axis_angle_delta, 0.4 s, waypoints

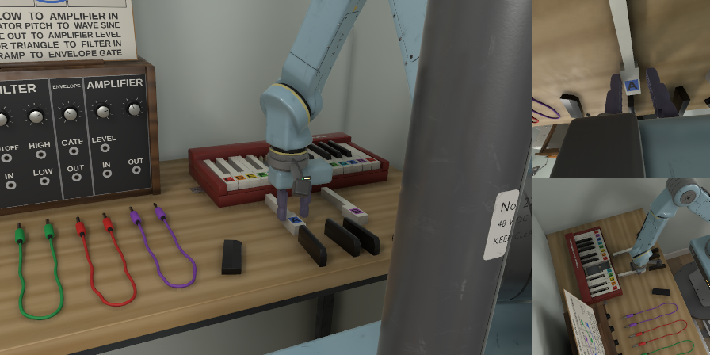R 493 -23 27, 0 0 -100, -3 -100 0, 31. Camera -220 361 415, 84 -41 -37, -42 -91 4

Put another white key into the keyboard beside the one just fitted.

position: 0.0 0.0 0.0; rotation: 0.03 0.41 0.91 0.7; gripper: 0.0
